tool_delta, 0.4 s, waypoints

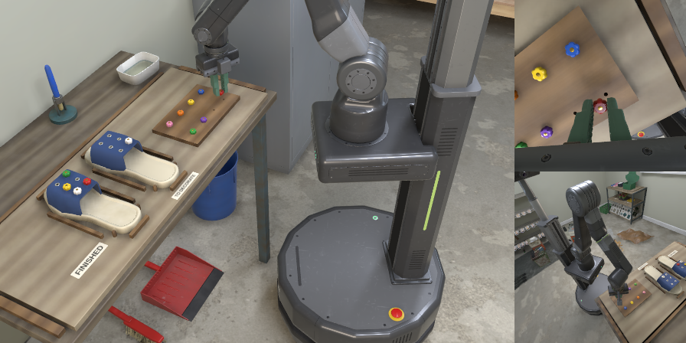R -136 927 1323, 0 100 0, 83 0 56, 16. Base. Camera 996, -2 69 73, 100 4 0

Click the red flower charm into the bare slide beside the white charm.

R460356438500500475484 B500500500
